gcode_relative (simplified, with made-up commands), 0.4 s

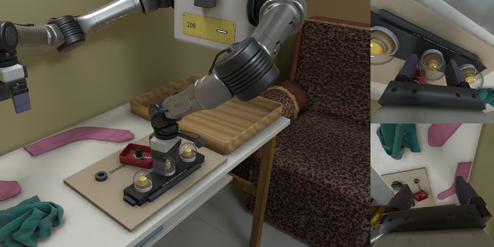R 645 -214 282, 0 0 -100, 0 -100 0, 94. L 365 74 67, 0 0 -100, 97 24 0, 64. Base. Camera 990 679 683, -67 -57 -48, -65 76 1

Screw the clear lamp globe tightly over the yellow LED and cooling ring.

T2 G91 G1 X-0.1 Y0.3 Z0.2 A0.1 B0.0 C43.6 S63.6
